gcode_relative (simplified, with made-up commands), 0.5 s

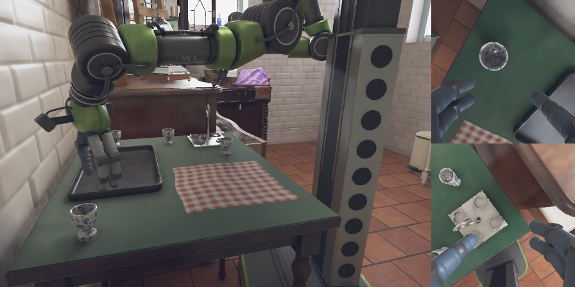R 336 -207 230, 25 -8 -97, -29 -96 0, 65, tips 0 -42 146, 12 40 147, -12 40 147. L 590 445 109, 0 0 -100, 68 -73 0, 69, tips 0 44 145, 12 -43 147, -12 -43 147. Base. Camera 382 946 320, -3 -96 -29, -100 3 0

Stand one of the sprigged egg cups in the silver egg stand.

T1 G91 G1 X-0.7 Y-1.0 Z0.0 A0.0 B0.0 C0.0 S65.4
T2 G91 G1 X-0.5 Y-0.8 Z0.8 A0.0 B0.0 C0.0 S69.9
M100 (base) 21.3 34.1 0.3
